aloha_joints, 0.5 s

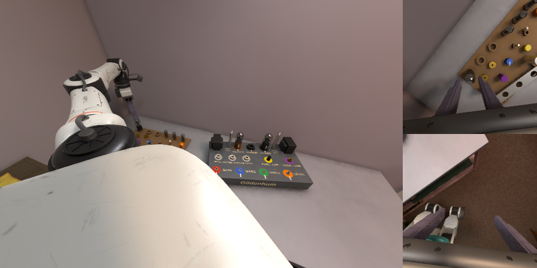R joints 111 63 -78 123 -64 110 -114, 330 -260 1092, 0 0 -100, 0 -100 0, 128. L joints 90 103 -90 32 -90 90 110, 83 837 924, 1 -1 -100, 2 -100 1, 44. Torso joints 357. Base. Head 62 40. Camera 110 75 1336, 36 68 -64, 88 -47 0
[1.573, 1.789, -1.563, 0.550, -1.571, 1.578, 1.924, 0.34, 1.931, 1.093, -1.356, 2.141, -1.122, 1.915, -1.996, 1.00, 0.357, 0.000, 0.000, 0.000, 1.082, 0.697]

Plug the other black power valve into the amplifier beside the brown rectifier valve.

[1.645, 1.794, -1.712, 0.562, -1.516, 1.519, 1.927, 0.34, 1.937, 1.089, -1.354, 2.134, -1.116, 1.922, -1.995, 1.00, 0.354, 0.000, 0.000, 0.000, 1.081, 0.697]
